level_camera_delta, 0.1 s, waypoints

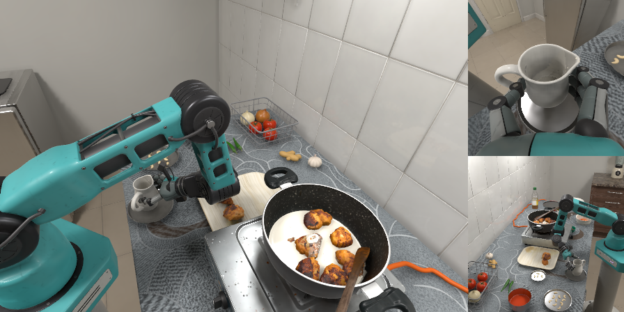R -251 601 583, -89 41 20, 22 0 98, 59, tips 0 -35 122, 19 35 123, 0 39 123, -19 40 123. Camera 680, 2 61 79, 100 -3 0

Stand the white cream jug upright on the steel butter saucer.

R501508500501501500485t500537487i500479495m500477496r500478497
